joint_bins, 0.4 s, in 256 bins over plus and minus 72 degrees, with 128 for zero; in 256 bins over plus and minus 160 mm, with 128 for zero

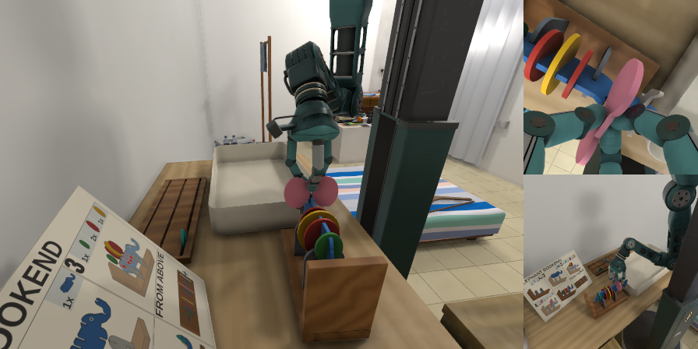R joints -56 -16 136 30 -84 144, 167 240 180, -2 10 -99, 14 -98 -11, 1, tips 0 -13 151, 6 3 150, -6 3 148. Torso joints 784. Base. Camera 230 681 404, 8 -90 -42, -100 -7 -2

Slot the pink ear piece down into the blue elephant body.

128 127 127 128 130 127 3 130 118 135 129 137 132 121 132 135 128 128 128 128
